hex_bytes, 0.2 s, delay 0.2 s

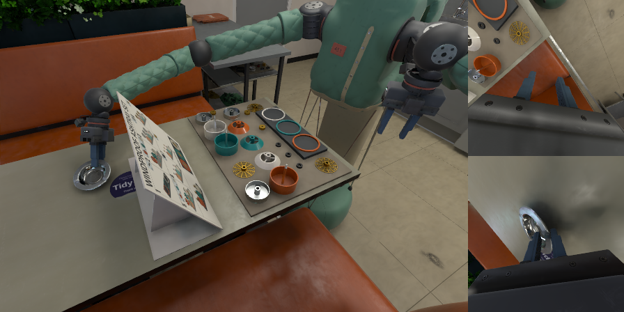R -462 565 575, -7 80 -60, 8 61 79, 20. L 419 365 498, 0 100 0, 91 0 -41, 41. Base. Camera 1351, 1 68 74, 100 -1 0

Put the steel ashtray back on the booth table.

7FE82F80D7BB7FF804CD180B8057FB800800800A06800800800
